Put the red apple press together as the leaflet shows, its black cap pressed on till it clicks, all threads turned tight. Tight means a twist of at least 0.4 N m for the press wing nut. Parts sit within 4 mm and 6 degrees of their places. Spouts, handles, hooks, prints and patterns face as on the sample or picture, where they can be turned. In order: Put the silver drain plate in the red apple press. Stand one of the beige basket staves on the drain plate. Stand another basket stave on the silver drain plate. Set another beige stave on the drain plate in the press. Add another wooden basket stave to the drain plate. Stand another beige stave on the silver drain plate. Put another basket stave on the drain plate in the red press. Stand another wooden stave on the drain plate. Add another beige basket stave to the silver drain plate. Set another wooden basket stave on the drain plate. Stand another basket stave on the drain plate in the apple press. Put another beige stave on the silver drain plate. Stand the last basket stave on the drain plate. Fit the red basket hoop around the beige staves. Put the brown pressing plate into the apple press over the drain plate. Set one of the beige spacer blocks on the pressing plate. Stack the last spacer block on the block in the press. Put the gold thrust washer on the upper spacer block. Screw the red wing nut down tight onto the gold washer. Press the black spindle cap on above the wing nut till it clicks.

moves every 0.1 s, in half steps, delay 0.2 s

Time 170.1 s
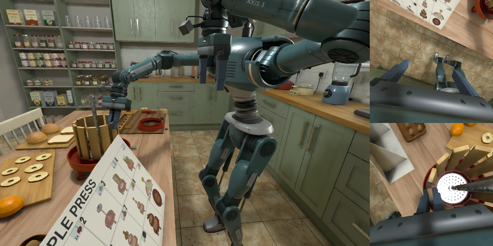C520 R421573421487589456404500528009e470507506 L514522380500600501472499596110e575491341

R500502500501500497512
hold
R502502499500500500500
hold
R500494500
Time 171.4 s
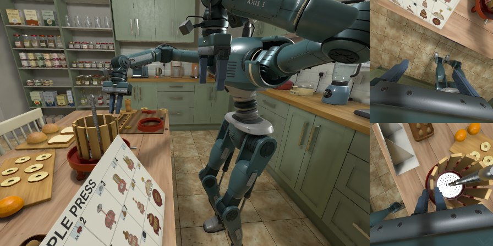C520 R424559432498589454400500506016e468500519 L514522380500600501472499596110e575491341

R525534594503444501500
R523544595502444499500
R522548596502446499500
R523550598503446501500
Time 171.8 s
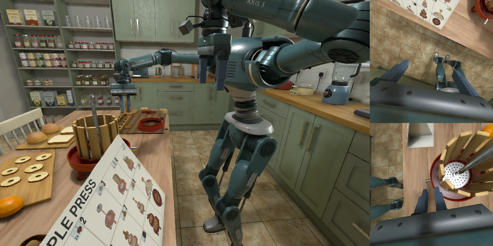C520 R429566453516589458406500465016e468506534 L514522380500600501472499596110e575491341

R524550597503444501500
R522550596500444500500
R522550596500444500500
R522550601503444501500
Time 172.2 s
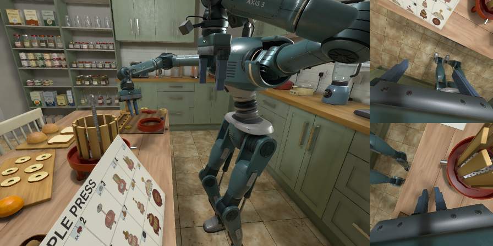C520 R434577474530590468428500431016e469512544 L514522380500600501472499596110e575491341

R521548599503444501500
R521550599501444502500
R518550598501446502500
R519550600501446502500
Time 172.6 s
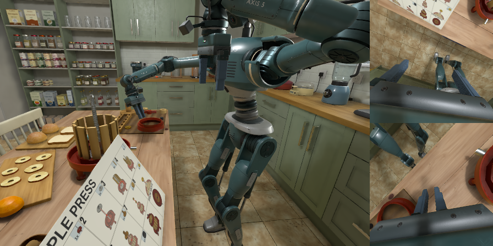C520 R439587495540590483462500408016e472516551 L514522380500600501472499596110e575491341

R518548598500444500500e511506526
R517548597502446499500
R512546583501452502500
R513544569501462502500
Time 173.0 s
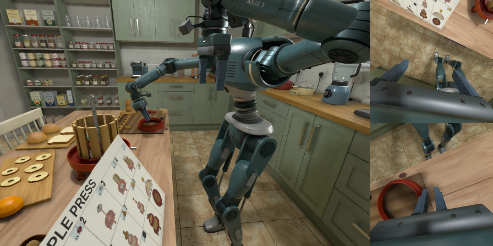C520 R442598517543590500501500400016e474518558 L514522380500600501472499596110e574491341

R508534542500476500500
R504524519500490500500
hold
hold
